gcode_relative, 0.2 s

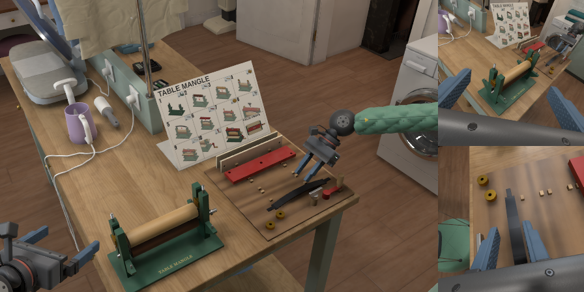R 689 -274 98, 3 71 -70, 100 -4 0, 34. L 629 471 365, 53 -76 -37, -82 -58 0, 110. Base. Camera 1 536 1032, 65 -45 -62, -58 -81 -1

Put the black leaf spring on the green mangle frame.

T1 G91 G1 X0.0 Y0.3 Z-20.4
